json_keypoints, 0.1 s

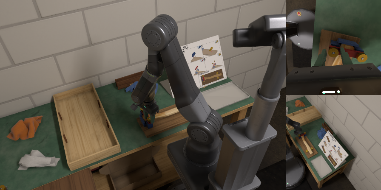R 358 143 89, 0 -1 -100, 94 35 0, 40. Base. Camera -489 429 1050, 72 -22 -66, -36 -93 -7
{"arm": {"points": [358.0, 143.3, 208.6, 330.3, 132.2, 88.6, 386.4, 152.9, 88.7]}, "base": [0.0, 0.0, 0.000]}

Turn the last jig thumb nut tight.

{"arm": {"points": [357.4, 143.3, 208.5, 338.7, 120.0, 88.5, 377.4, 165.6, 88.5]}, "base": [0.1, 0.1, 0.000]}
